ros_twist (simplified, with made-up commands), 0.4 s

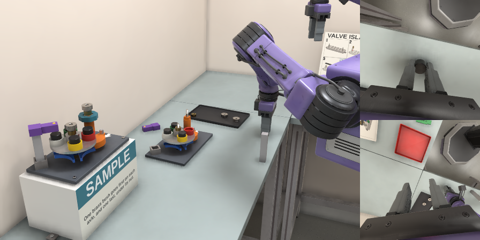R 449 -350 325, 0 0 -100, -82 57 0, 40. L 453 -83 22, 0 0 -100, -44 90 0, 24. Base. Camera -313 1036 653, 68 -61 -41, -68 -74 -1

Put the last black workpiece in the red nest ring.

right_twist: {linear: {x: 0.000, y: 0.000, z: 0.000}, angular: {x: 0.00, y: 0.00, z: 0.00}}
right_gripper: {position: 0.040}
left_twist: {linear: {x: 0.003, y: 0.012, z: 0.039}, angular: {x: 0.00, y: 0.00, z: 0.02}}
left_gripper: {position: 0.015}
cmd_vel: {linear: {x: 0.000, y: 0.000}, angular: {z: 0.000}}
